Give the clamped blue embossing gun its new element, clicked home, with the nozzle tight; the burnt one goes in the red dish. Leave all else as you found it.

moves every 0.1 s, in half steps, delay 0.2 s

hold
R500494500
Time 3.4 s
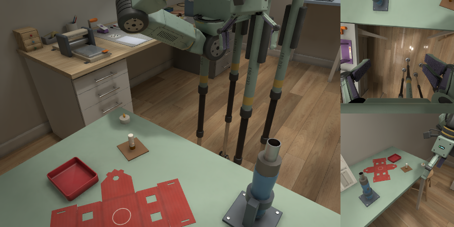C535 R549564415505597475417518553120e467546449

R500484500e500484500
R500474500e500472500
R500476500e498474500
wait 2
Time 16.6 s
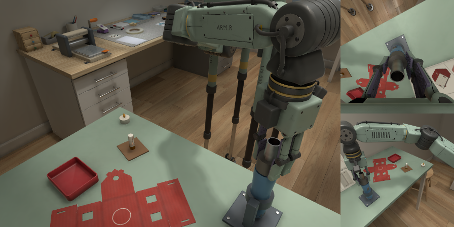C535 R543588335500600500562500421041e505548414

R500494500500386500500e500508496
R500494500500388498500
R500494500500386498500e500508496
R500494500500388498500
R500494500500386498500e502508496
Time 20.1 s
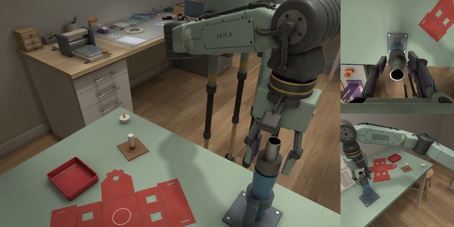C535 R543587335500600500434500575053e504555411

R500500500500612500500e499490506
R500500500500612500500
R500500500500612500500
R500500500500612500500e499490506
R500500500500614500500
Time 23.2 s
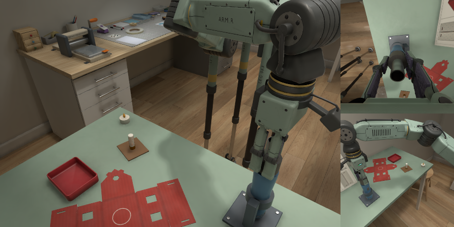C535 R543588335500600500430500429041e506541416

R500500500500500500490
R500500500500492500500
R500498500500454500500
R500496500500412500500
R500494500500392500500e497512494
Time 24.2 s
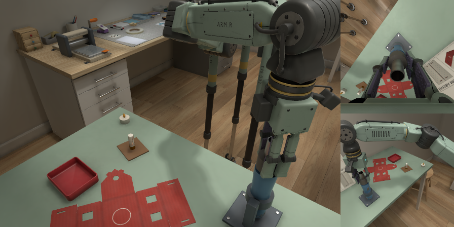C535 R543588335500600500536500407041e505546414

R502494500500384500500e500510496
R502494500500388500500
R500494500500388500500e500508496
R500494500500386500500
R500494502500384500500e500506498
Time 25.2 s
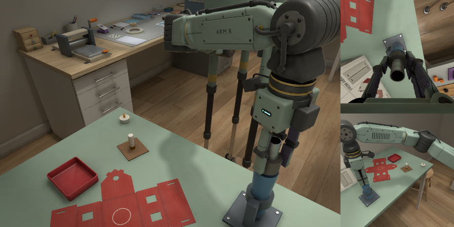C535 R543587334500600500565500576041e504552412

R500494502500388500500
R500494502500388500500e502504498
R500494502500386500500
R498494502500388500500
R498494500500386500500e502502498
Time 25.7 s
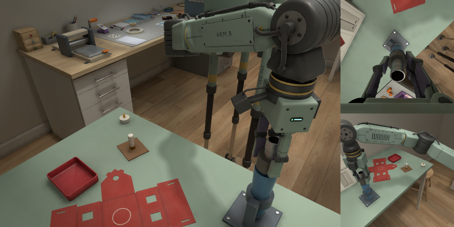C535 R543587334500600500468500595041e504555411

R498494500500388500500
R498494500500388500500
R498494500500388500500e502502498
R498494500500386500500
R498494500500394500500
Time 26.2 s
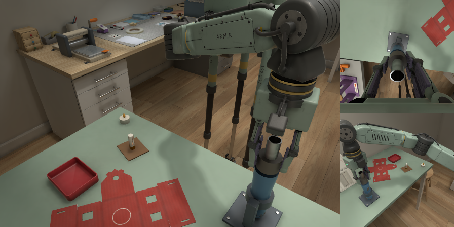C535 R543587335500600500405500531041e504556410

R498494500500434500500
R500494500500476500500
hold
hold
R500494500500500500512
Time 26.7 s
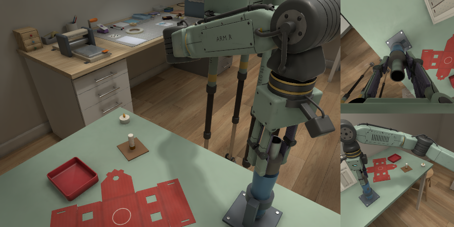C535 R543587335500600500404500472041e504558410

Re500490504
hold
hold
hold
hold
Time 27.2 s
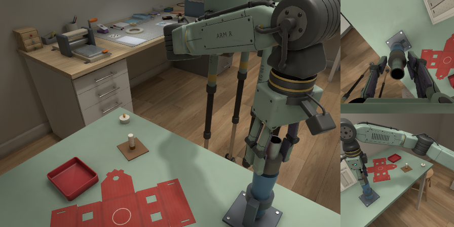C535 R543586335500600500404500472053e504556410

R500500500500524500500
R500500500500568500500
R500500500500600500500e500494502
R500500500500614500500
R498500500500614500500e498490504
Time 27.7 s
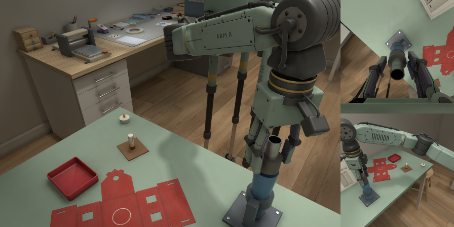C535 R543586335500600500400500502053e504556410

R498502500500612500500
R500500500500614500500
R500500500500612500500e500492502
R500500500500612500500
R500500500500614500500e500490504
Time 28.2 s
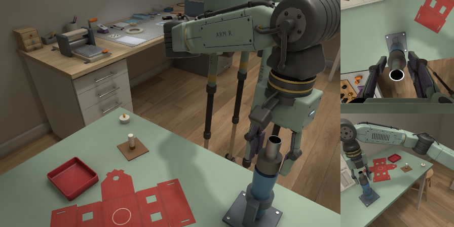C535 R543587335500600500451500587053e504555411

R500500500500616500500
R500500500500612500500e500490504
R500502500500612500500
R500500500500612500500e500488504
R500500500500612500500
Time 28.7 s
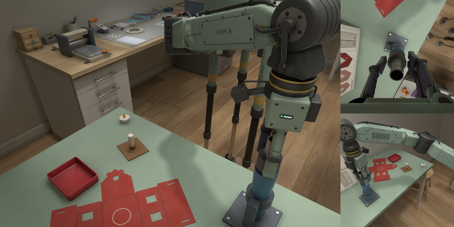C535 R543587335500600500559500581053e504552412

R500500500500612500500e501488506
R500502500500614498500
R500500500500612500500
R500498500500614500500e502488504
R500500500500610500500
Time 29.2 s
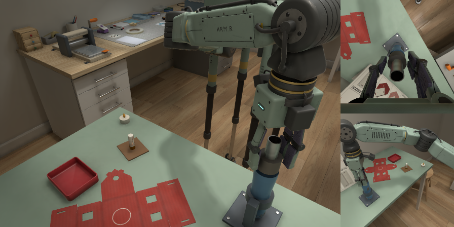C535 R543587335500600500600500501053e504550413

R500500500500612500500e503486506
R500502500500614498500
R500500500500612500500e503484506
R500500500500612500500
R502500500500612500500e505484506
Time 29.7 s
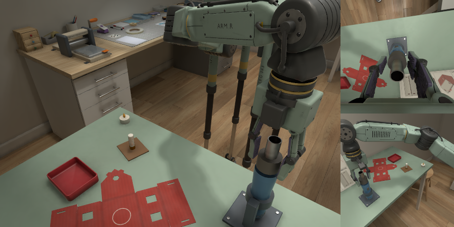C535 R543587335500600500544500410053e505547414

R500500500500612500500
R498500500500614500500e505482508
R500500500500612500500
R500500500500588500500
R500500500500544500500
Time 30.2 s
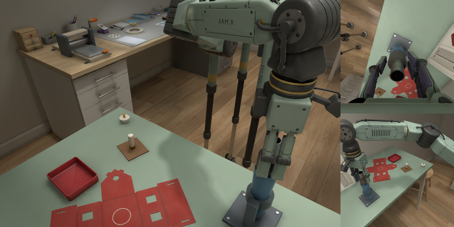C535 R543587335500600500445500416053e506542415

hold
hold
R500500500500498500460
R500500500500498500460
R500500500500500500460
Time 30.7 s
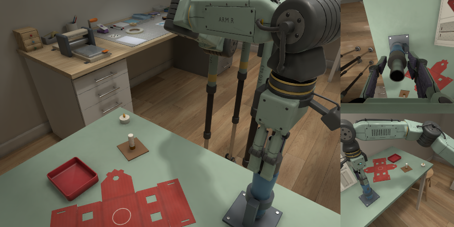C535 R543587335500600500430500429053e507542415

R500500500500500500460
R500500500498500500460
R500500500498500500490
R500500500500500500490
R500500498500500500490
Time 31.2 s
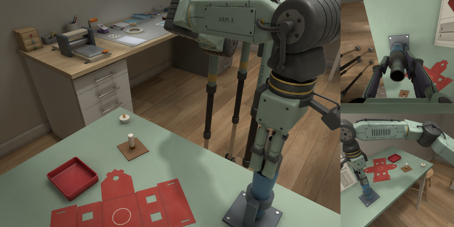C535 R543587335500600500430500428041e506542416

R500500498500492500500
R500498498500456500500e500502500
R500496500500414500500
R500496500500394500500e498510496
R500494500500388500500
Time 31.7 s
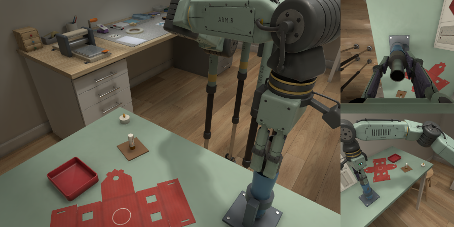C535 R543587335500600500456500410041e506543415

R500494500500388500500
R500494500500390500500e500510496
R500494500500388500500
R502494500500388500500e502508496
R502494500500390500500
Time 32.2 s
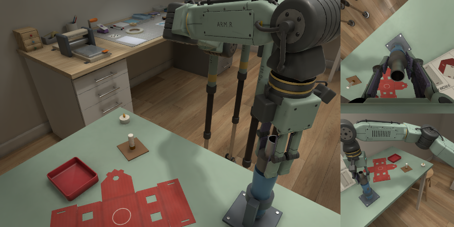C535 R543587335500600500544500410041e505547414

R502494500500388500500
R500494500500388500500e500508496
R500494500500390500500
R500494500500390500500
R500494502500388500500e502506496
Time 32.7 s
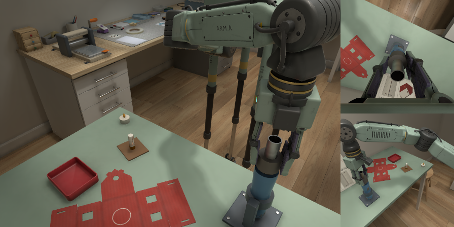C535 R543587334500600500600500499041e504550413

R500494502500390500500
R500494502500390500500e502504498
R500494502500388500500
R500494502500386500500
R500494502500388500500e502504496
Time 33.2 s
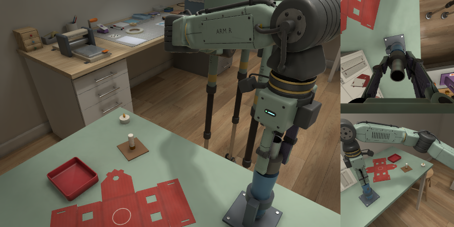C535 R543587334500600500553500585041e504553412

R500494502500388500500
R500494502500386500500e502502498
R498494502500388500500
R498494502500390500500e502502498
R498494500500390500500
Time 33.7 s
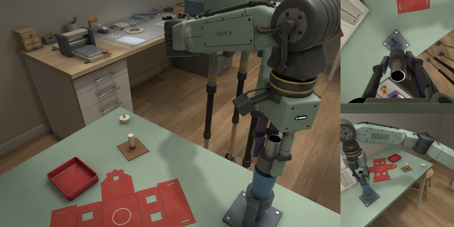C535 R543587334500600500464500593041e504555411

R498494500500390500500
R498494500500396500500e502502498
R500500500500432500500
R502502500
hold
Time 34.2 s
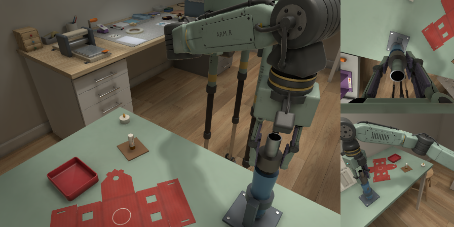C535 R542586335500600500403500525041e505556410

hold
R500478500
R500454500
R502434502
R497426506
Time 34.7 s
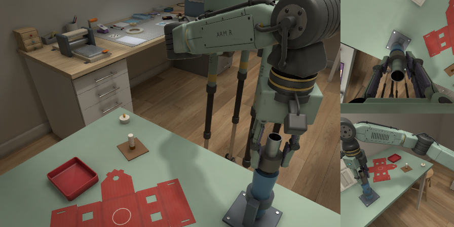C535 R543583334500600500402500521041e506554410

R477442533e483466524
R456466561e434480543
R441492583500498500500e402498559
R437512589e397496574
R439536587e400504579
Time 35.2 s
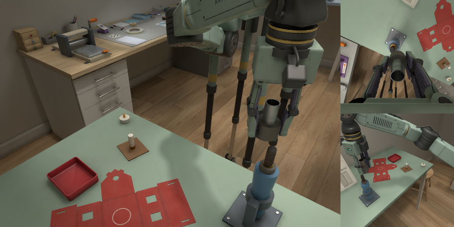C535 R535569345500600499402500520041e498548418

R444554581e409524572
R458576561e428526562
R469598546502498500500e442524557
R481608528502498500500e458532537
R492610515e468548518
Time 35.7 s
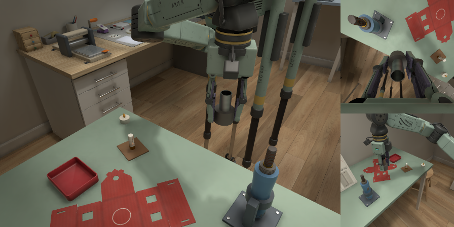C535 R523586363499600499402500519041e476551436

R497608506e477552507
R498598502500498500500e482546504
R500588500e486544502
R500576500e490540499
R500564500e492534501
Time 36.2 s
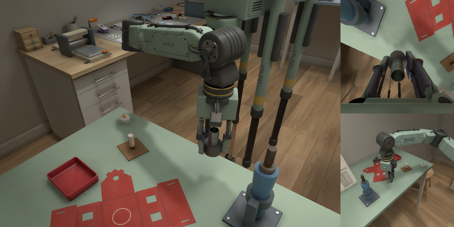C535 R522610365500600500402500518041e470564438

R500552500e494528501
R500542500e496520500
R500532500e496512502
R500518500
hold
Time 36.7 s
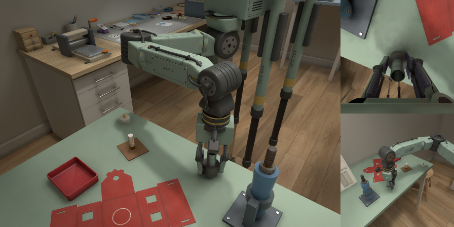C535 R522626365500600500402500518041e469570438

hold
R500502500500500500515
hold
hold
hold
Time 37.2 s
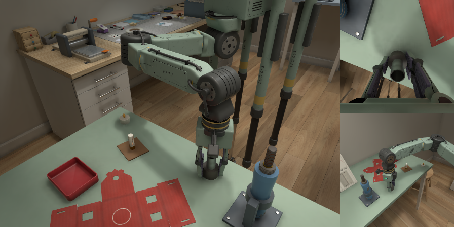C535 R522627365500600500402500518044e469571438

hold
hold
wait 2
R500456500
R500414500
R502400500492498499500e503450512
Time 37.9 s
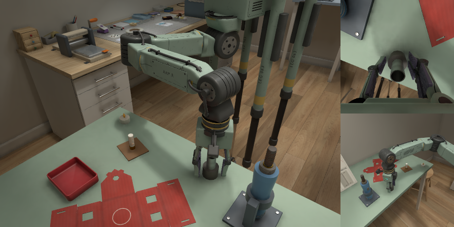C535 R522624365500600500402500518056e469569438

R504412498482496500500
R505418491472494501500
R509426489466492502500
R513430487466492502500e489476531
R518430482466494502500e493476525
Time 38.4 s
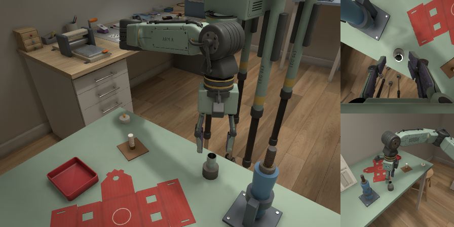C535 R523599363500598478401503513056e468560444

R525434475464494502500e498480516
R529440469464494502500e501486508
R535446466466494502500e504490500
R542448463464494504500e507488493
R544454461464494504500e511486491
